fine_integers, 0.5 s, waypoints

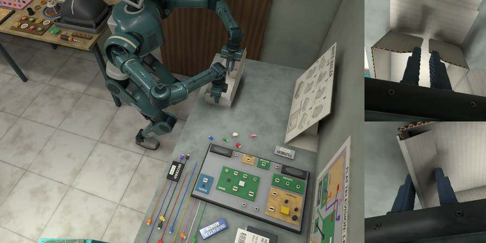R 493 -147 764, 0 7 -100, 2 100 7, 30. L 502 56 786, -4 -14 -99, 100 -2 -3, 15. Base. Camera 705 -1056 1876, -25 52 -81, 94 33 -7
49306,-14654,76433,255,31390,1144,2996,50203,5639,78562,21805,21485,-1923,1497,0,0,0

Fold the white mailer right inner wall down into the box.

49321,-15339,76086,215,31256,-3382,1776,50286,5702,77671,21840,21535,-1960,1606,-3,-5,3
